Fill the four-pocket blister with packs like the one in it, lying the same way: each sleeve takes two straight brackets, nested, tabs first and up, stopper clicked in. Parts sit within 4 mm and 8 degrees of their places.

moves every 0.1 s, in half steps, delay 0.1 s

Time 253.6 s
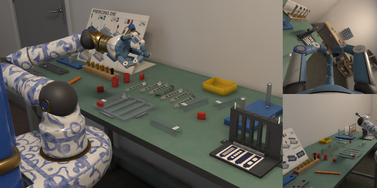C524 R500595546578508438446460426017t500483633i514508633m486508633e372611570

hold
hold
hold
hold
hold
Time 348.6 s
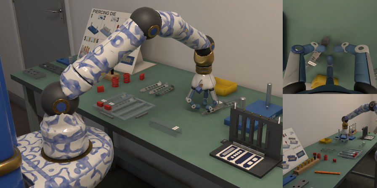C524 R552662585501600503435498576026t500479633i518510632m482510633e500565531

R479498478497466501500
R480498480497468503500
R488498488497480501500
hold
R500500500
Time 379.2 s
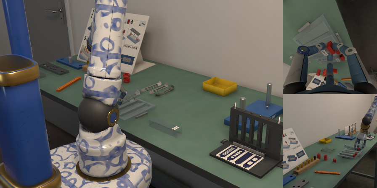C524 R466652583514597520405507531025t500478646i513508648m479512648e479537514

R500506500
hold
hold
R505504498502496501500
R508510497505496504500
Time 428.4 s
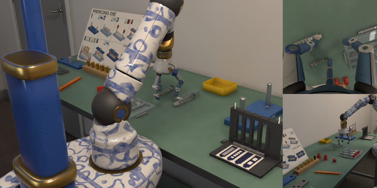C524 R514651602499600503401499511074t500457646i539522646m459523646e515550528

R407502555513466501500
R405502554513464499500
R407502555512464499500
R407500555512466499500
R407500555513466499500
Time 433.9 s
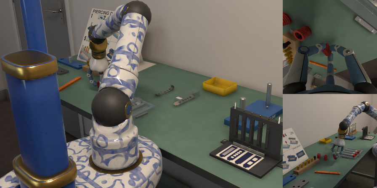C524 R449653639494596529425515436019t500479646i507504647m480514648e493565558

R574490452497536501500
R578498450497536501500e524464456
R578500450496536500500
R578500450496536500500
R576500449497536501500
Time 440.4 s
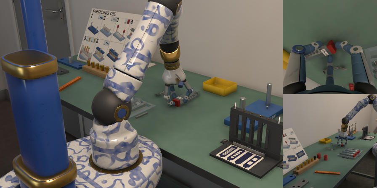C524 R528660601512599512405508530043t500468647i521512647m472516647e514550529

hold
Rt500510500i492495500m508495500
Rt500511500i492496501m509494500
Ri492496500
Ri495497499m505497499
Rt500506499i492495497m508495498
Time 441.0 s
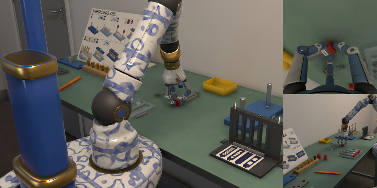C524 R528660601512599512405508530029t500476647i516509648m478513648e514550529

Rt500508498i489493496m511494497
Rt500510497i488493496m512492496
Rt500512495i488492494m514491494
Rt500513494i486491492
Rt500514493m514491493
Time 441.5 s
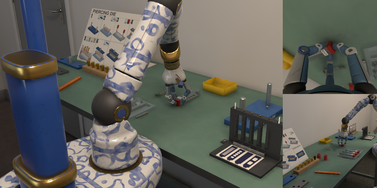C524 R528660601512599512405508530026t500477648i514508648m479512648e514550528

hold
hold
R500470500
R493444497
R464448482
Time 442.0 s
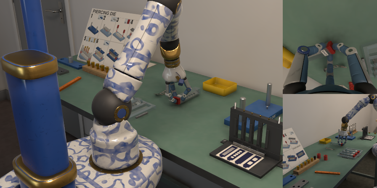C524 R528656601512599512405508530025t500478647i513508648m479512648e514549528

R436470467503500499500
R418486458505500498500
R411494455504502500500e446466469
R409498454504502500500e446470469
R409500454
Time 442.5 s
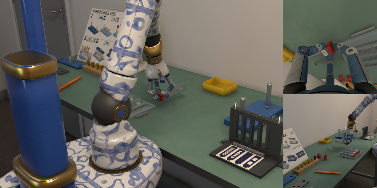C524 R509650591513598515405508531025t500478647i513508648m479512648e501539519

R407500453503500499500
R409500454504500500500
R409498454
R411502455502500501500
R428516465502502501500
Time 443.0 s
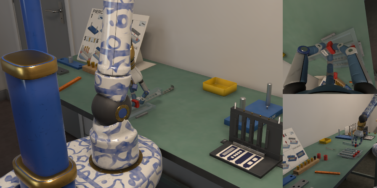C524 R485650579515597519406508532025t500478647i513508648m479512648e484533510

R449528477502500501500
R474524488501500503500
hold
R498500499
hold
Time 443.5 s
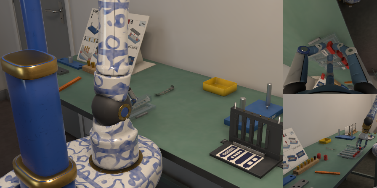C524 R476655574514597520406507533025t500478647i513508648m479512648e480532510

R499500502500498500500
R499504502501494498500
R498510504503490497500
R497514503
R498514499
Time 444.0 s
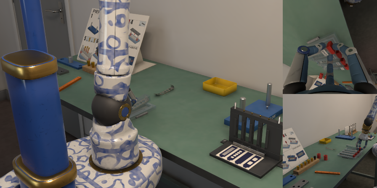C524 R475656575514597522404508528025t500478647i513508648m479512648e481532511

R495510496
R495506496497500503500
R500504500490500508500
R505502504484500515500
R503500503490500513500
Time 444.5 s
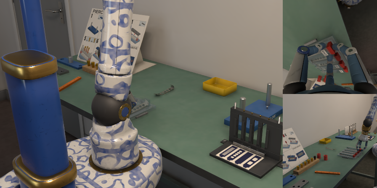C524 R475658574510598517404505528025t500478647i513508648m479512648e484534514

R502500501
R500500500499498502500
R500500500
hold
Rt500492500i502501500m500501498
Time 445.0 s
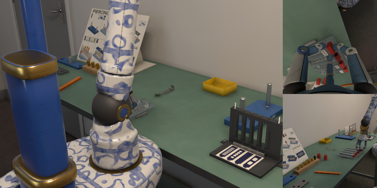C524 R475659575506599514404502527025t500478647i513509648m479512648e488535516

Rt500488500i504502501m499502498
Rt500487499i505503500m497503498
Rt500492499i505504500m498502498
Rt500502500m500499500
Rt500506501i501502501
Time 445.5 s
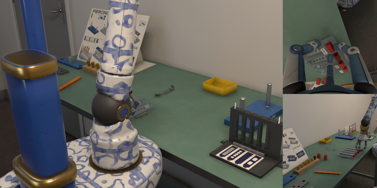C524 R475658575506599514404502527039t500465646i517511647m477514645e488535516

Rt500507501i498500502
Ri494497501m501499501
Ri493496501
Ri493495500
Ri495496499
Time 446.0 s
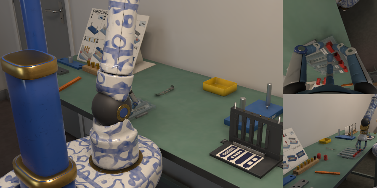C524 R475658575506599514404502527029t500472647i512509649m478513647e488535516

Ri499498498
Ri506502499
R500498500i508503500
R500484500i507503499
R500472500i503502500
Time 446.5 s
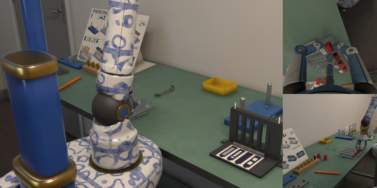C524 R475658575506599514404502527031t500472647i515509648m478512647e488535516

R500466500
R500466500i499500500
R500478500t500499500
Ri500499499
hold
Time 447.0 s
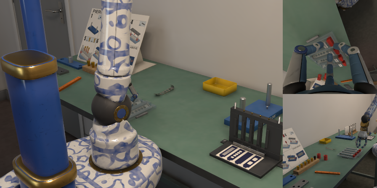C524 R475651574506599514404502527032t500472647i516510647m478512647e483532509

hold
R502472501t500498497i508505495m494504493
R500444504502500501500t500487497i519512497m486508497
R496434514507500503500t500482500i523514501m481511501
R492440523513500506500t500479502i523513503m480512504
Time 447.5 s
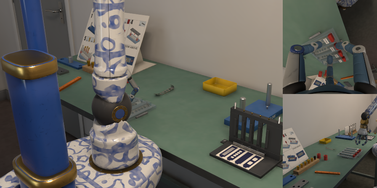C524 R475645575506599514404501527042t500468645i522513643m474515643e477531504

R492442532516500507500t500486502
R490448531514498508500i508505501
R495468522508498506500i504502500
R499488508504500502500
hold
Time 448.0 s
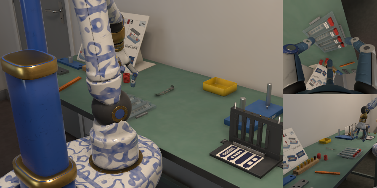C524 R473632582500597525404493526089t500447647i545526647m455526647e464531496

hold
hold
hold
R503502499
hold
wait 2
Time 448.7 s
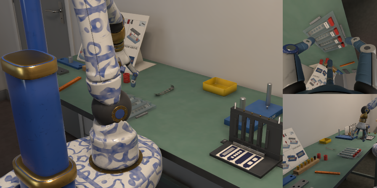C524 R473632582500597526404493527090t500447647i546526647m455526647e463531496

hold
hold
hold
hold
hold
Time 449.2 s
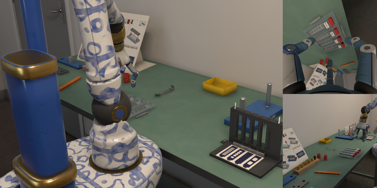C524 R473632582500597526404493527090t500447647i546526647m455526647e463531496

hold
hold
hold
hold
hold
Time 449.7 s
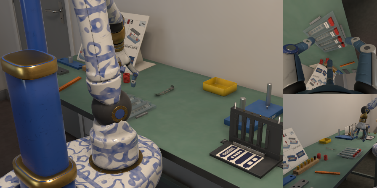C524 R473632582500597526404493527090t500447647i546526647m455526647e463531496

done
